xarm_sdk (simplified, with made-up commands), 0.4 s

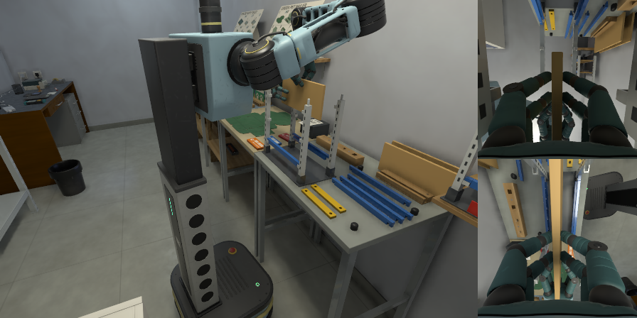R 412 -24 1145, 6 -1 -100, -98 18 -6, 3, tips 19 -10 129, 19 9 130, -19 9 130, -19 -10 130. L 428 66 1077, -18 -92 -34, 98 -19 -1, 11, tips 19 13 131, 19 -15 131, -19 -13 131, -19 13 131. Base. Camera -312 -763 1350, 44 76 -47, 86 -52 -3
right.set_servo_cartesian([411.7, -23.6, 1145.4, -176.4, -0.1, -100.4])
right.set_gripper_position(20)
right.move_thumb(18.7, -9.6, 128.8)
right.move_index(18.6, 9.3, 130.3)
right.move_middle(-18.6, 9.3, 130.4)
right.move_ring(-18.6, -9.5, 129.9)
left.set_servo_cartesian([428.2, 66.4, 1077.1, -178.5, 70.0, 80.6])
left.set_gripper_position(86)
left.move_thumb(18.7, 12.7, 131.1)
left.move_index(18.6, -14.8, 130.8)
left.move_middle(-18.6, -13.4, 131.0)
left.move_ring(-18.6, 13.3, 131.1)
base.move(0.0, 0.0, 0.0)

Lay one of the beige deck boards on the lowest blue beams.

right.set_servo_cartesian([411.6, -23.5, 1146.2, -176.4, -0.2, -100.4])
right.set_gripper_position(0)
right.move_thumb(18.7, 17.4, 111.8)
right.move_index(18.6, -35.7, 87.3)
right.move_middle(-18.6, -35.7, 85.4)
right.move_ring(-18.6, 33.5, 89.9)
left.set_servo_cartesian([428.1, 66.2, 1077.1, -178.6, 70.0, 80.5])
left.set_gripper_position(0)
left.move_thumb(18.8, -22.4, 108.0)
left.move_index(18.6, 32.1, 92.0)
left.move_middle(-18.6, 33.4, 91.0)
left.move_ring(-18.6, -34.5, 91.0)
base.move(0.0, 0.1, 0.0)
